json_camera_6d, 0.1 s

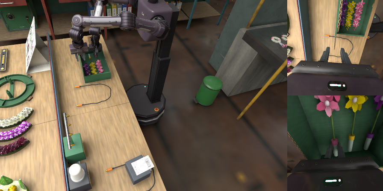R -445 -378 1779, -21 49 84, -92 18 -34, 13. L -433 -254 1329, -14 56 82, 93 -22 30, 35. Base. Camera 1187, 9 -64 -76
{"right": {"position": [-0.445, -0.378, 1.779], "rotation": [0.319, 0.851, -0.417, -0.924, 0.180, -0.338], "gripper": 0.013}, "left": {"position": [-0.433, -0.254, 1.329], "rotation": [-0.347, -0.800, 0.489, 0.928, -0.218, 0.303], "gripper": 0.035}, "base": [0.000, 0.000, 0.000]}

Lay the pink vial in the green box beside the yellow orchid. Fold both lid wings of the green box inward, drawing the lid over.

{"right": {"position": [-0.446, -0.375, 1.783], "rotation": [0.320, 0.847, -0.424, -0.924, 0.179, -0.339], "gripper": 0.030}, "left": {"position": [-0.433, -0.254, 1.330], "rotation": [-0.348, -0.800, 0.489, 0.928, -0.218, 0.303], "gripper": 0.035}, "base": [0.000, 0.000, 0.000]}
